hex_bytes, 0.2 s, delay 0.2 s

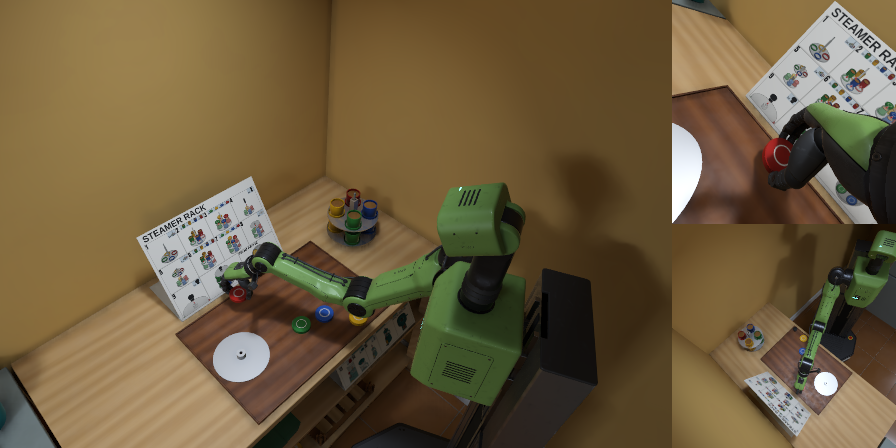R -251 1183 926, 0 100 0, -92 0 39, 53, tips 15 13 124, 24 80 125, 6 81 125, -10 42 56. Base. Camera 1259, 3 69 73, 100 -4 0

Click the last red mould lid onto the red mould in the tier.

5C085B7837FD8019819B2800800800800800800800800800800800800800800800
